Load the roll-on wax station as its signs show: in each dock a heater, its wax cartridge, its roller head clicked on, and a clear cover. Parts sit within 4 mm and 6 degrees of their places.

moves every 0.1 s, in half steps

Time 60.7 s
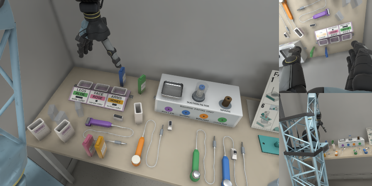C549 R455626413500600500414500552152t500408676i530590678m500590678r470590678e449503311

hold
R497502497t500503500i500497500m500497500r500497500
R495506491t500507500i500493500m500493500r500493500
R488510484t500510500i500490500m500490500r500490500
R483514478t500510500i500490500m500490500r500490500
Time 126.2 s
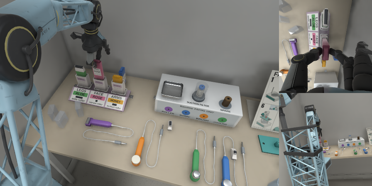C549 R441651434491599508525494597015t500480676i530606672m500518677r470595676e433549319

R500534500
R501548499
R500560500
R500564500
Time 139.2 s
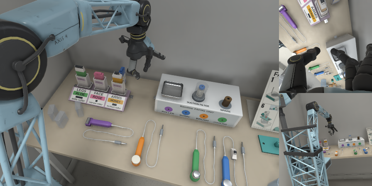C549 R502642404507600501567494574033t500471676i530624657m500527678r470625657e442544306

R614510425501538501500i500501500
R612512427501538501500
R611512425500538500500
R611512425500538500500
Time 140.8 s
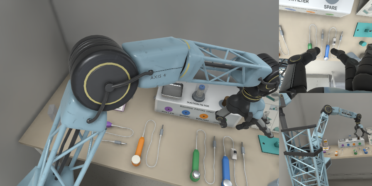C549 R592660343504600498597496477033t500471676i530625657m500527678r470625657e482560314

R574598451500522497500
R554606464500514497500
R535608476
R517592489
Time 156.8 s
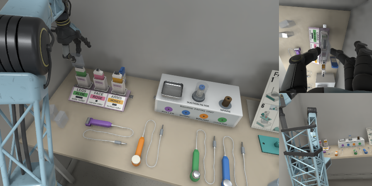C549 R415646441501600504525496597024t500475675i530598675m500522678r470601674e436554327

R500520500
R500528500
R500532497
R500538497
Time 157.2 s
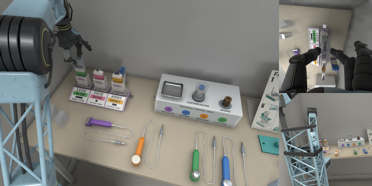C549 R415652441501600504525496597024t500475675i530598675m500522678r470601674e436554328

R500540500
R500540500e509508513
R500538500
R501530499
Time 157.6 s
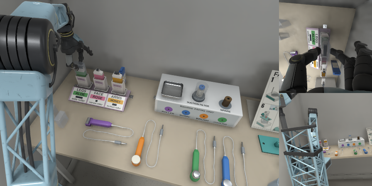C549 R415660441501600504525496597024t500475675i530598675m500522678r470601674e437556330

R500522500
R500514500
R500510500
hold
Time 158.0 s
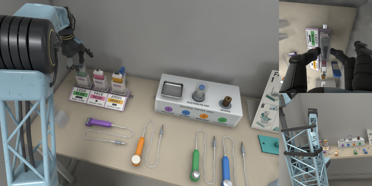C549 R415663441501600504525495597024t500475675i530598675m500522678r470601674e438557331

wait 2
R500500500t500504499m500493498
Rt500501500m500499500
R500500500t500499500m500501500
hold
Rt500499500m500501500
Rt500499500m500501500
Rt500495500i500502499m500505500r500502499
R500496500t500498500i500510494m500502500r500509495
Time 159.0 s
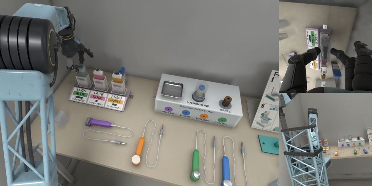C549 R415663441501600504525495597032t500471676i530599675m500526678r470602674e437557331

R500476497t500495500i500514492m500504500r500512492
R500452494t500494500i500516490m500506500r500515489
R495432477t500490500i500515490m500510500r500510492
R486428456t500489500i500511491m500512500r500510492
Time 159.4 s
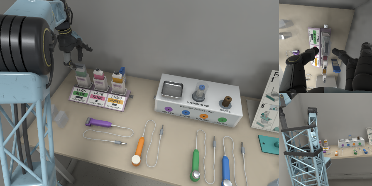C549 R414653438501600505525495597047t500464676i530618663m500534678r470613667e437554327

R476446421t500488500i500508493m500512500
R469472395497500500500t500487500m500512500r500506495
R464504378t500489500m500510500
R463526374
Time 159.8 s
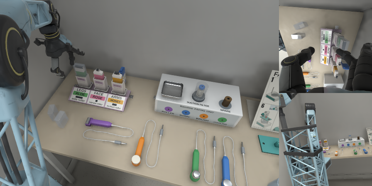C549 R407649417501600504525496597073t500451676i530619662m500547678r470615665e433545310

R464542373i500505496r500506495
R464548375496500501500
R465560382i500505496
R468574391i500504496r500505496
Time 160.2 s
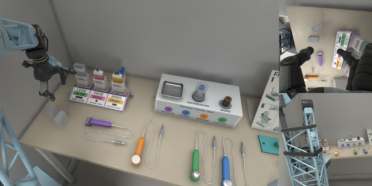C549 R400661392501600503525497597077t500449676i530623659m500549678r470618663e429539292

R474586410497502500500r500505496
R482594433r500505496
R490584460i500501499r500505495
R495566480
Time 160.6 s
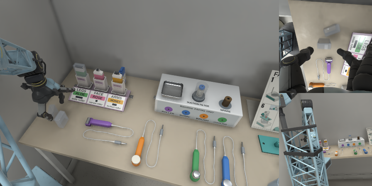C549 R397678380501600502525498597077t500449676i530625657m500549678r470621660e428539291

R497534494
R500514500r500505496
hold
hold
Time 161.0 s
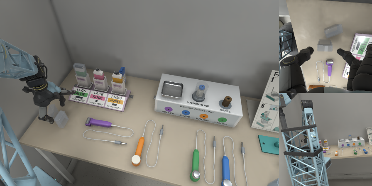C549 R396681379501600502525498597077t500449676i530625657m500549678r470624657e428539294

Rr500501499
hold
R500502500
R501512501500498500500
R501522501t500501500m500499500
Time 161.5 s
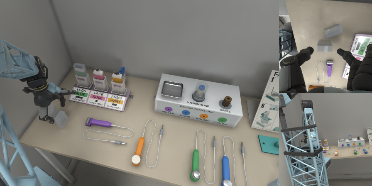C549 R397683379501600502525498597077t500449676i530625657m500549678r470625657e428540295

R501532501t500504500i500497502m500494500r500498502
R500536500t500503500i500500501m500497500r500499500
R500534497t500502500
R499526499t500505499i500498502m500493499r500498501
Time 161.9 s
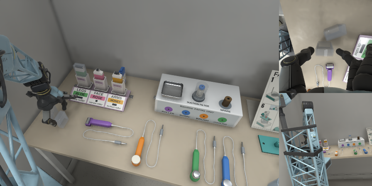C549 R397690379501600502525498597071t500451676i530624657m500546678r470620661e428541300

R501516499t500503500i500501500m500497500r500503497
R501510501t500506500m500495500
Rm500496500
Rt500505500m500495500
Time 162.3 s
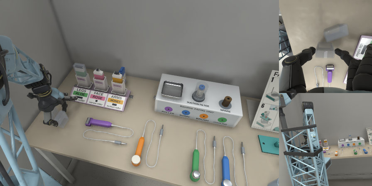C549 R397692380501600502525498597060t500456676i530625657m500540678r470620661e428542302

Rt500505500m500495500
Rt500501500m500500501
Rt500503500i500498501m500496500r500504496
Rt500505499i500495505m500490498r500501499
R500490500t500508499i500493506m500485497r500496503
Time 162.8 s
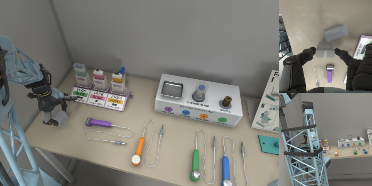C549 R397691380501600502525498597056t500458676i530622659m500538678r470618662e428542302

R503468500i500492506r500494505
R514442509500504500500t500510498i500492506m500486497r500494505
R537422526500510500500i500492506r500496503
R559414544500524500500i500492505r500496502
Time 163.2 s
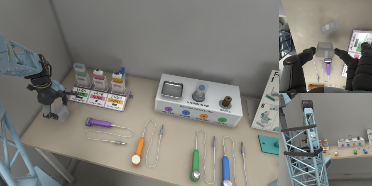C549 R402679383501600502529498596055t500458676i530612667m500537678r470611668e429540295

R576414553500544500500i500492505r500497502
R584420559500558500500i500492505r500498501
R587428562500562500500i500492505r500495503
R589432562500564500500i500492505r500496502
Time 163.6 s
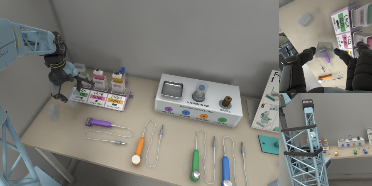C549 R419663395501600502564498577055t500458676i530603673m500537678r470606671e431539292

R589436562499564499500i500493503r500496502
R589438565499564499500r500496502
R589442565499564499500i500497501r500495502
R589444562501564499500i500497501r500495502
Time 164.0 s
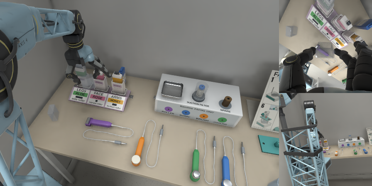C549 R437650407502600500592499540055t500458676i530597675m500537678r470600674e434541298

R588446560501564499500r500495502
R587452562500564500500r500495502
R588458563499562499500
R587472562500558497500
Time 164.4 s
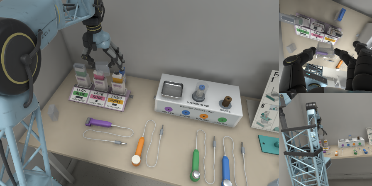C549 R455640420502600499600498495055t500458676i530594676m500537678r470595676e439544307

R580488557501548499500
R566508545501534499500e529526547
R544528530e523520533
R521532514
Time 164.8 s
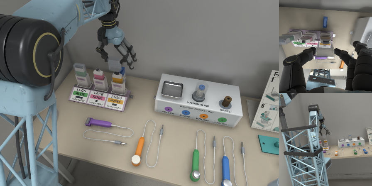C549 R467643428502600499597498475055t500458676i530594676m500537678r470595676e444549317

R506520503
hold
R500498500500500500500
hold
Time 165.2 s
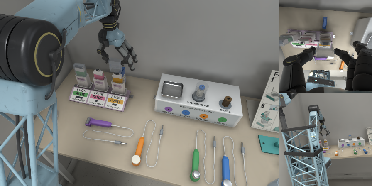C549 R467644428502600499597498475055t500458676i530594676m500537678r470595676e444550318

R500500500
R500502497
R503504497
R503508497500498500500
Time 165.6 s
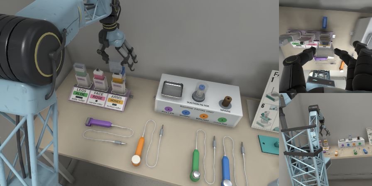C549 R468645428502600499597498475055t500458676i530594676m500537678r470595676e444550318

R503510497
R501512499
R501516499
R501524499
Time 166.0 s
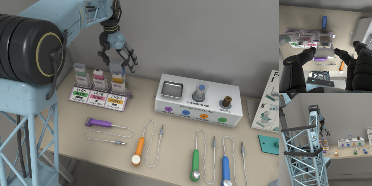C549 R468648428502600499597498476055t500458676i530594676m500537678r470595676e445550319

R501530499
R500534500
R500538500
R500540500
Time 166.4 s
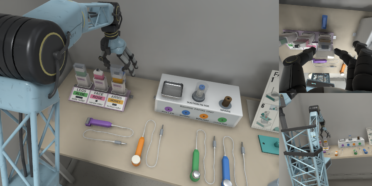C549 R468655428502600499597498476055t500458676i530594676m500537678r470595676e445551320

R499540499
R500534500
R499528499
R500520500
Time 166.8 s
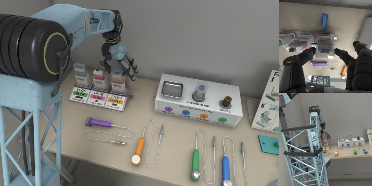C549 R468662428502600499597498476055t500458676i530594676m500537678r470595676e446552322

R500512500
R500506500
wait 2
R500500500t500507499m500489498
Rt500503500m500496500
Rt500499500m500501500
hold
R500500500t500499500
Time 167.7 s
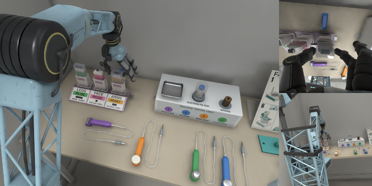C549 R468663428502600499597498476058t500457676i530594676m500539678r470595676e446553323

Rt500499500m500501500
Rt500497500m500502500
R500496500t500493500i500509496m500507500r500509496
R500478500t500494500i500519490r500519490
R497456497t500497500i500520489r500520488
R482436489i500518488m500502500r500516489
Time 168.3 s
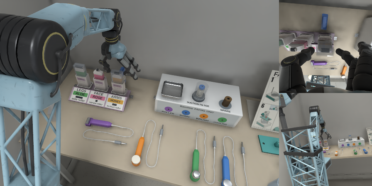C549 R468659428502600499597498476070t500452676i530610668m500545678r470610668e445552321

R462430483t500501500i500514489m500498500r500514489
R433446472500494500500t500505500m500494500
R408472459499488499500t500508500i500506495m500491500
R394504450499484499500t500511500m500495500
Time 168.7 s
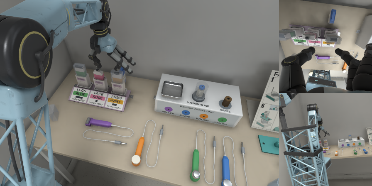C549 R455648422503600500598497480063t500455676i530624658m500541678r470624658e440547313

R387524449499484499500t500505500m500495500r500501499
R386538447500484500500t500505500m500495500
R386542447500484500500t500501500m500496500
R386542447499484501500t500505499i500498502m500492498r500497503
